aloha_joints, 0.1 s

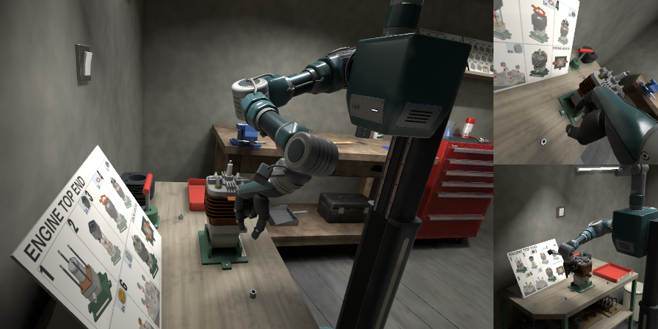R joints 71 -8 -102 88 -123 115 -23, 410 136 951, 1 0 -100, 52 -85 0, 13, tips 15 27 124, 15 66 125, 7 43 74, -10 40 66, -22 39 59. Torso joints 818. Base. Camera 574 645 1265, -26 -92 -30, -97 23 12
[1.237, -0.145, -1.783, 1.539, -2.155, 2.006, -0.405, 0.14, 0.015, 0.027, 0.124, 0.015, 0.066, 0.125, 0.007, 0.043, 0.074, -0.010, 0.040, 0.066, -0.022, 0.039, 0.059, 0.818, 0.000, 0.000, 0.000]

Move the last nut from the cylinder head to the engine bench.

[1.422, -0.159, -1.778, 1.456, -1.734, 2.022, -0.053, 0.14, 0.015, 0.028, 0.124, 0.015, 0.067, 0.125, 0.007, 0.043, 0.074, -0.010, 0.040, 0.065, -0.021, 0.040, 0.059, 0.819, 0.000, 0.000, 0.000]
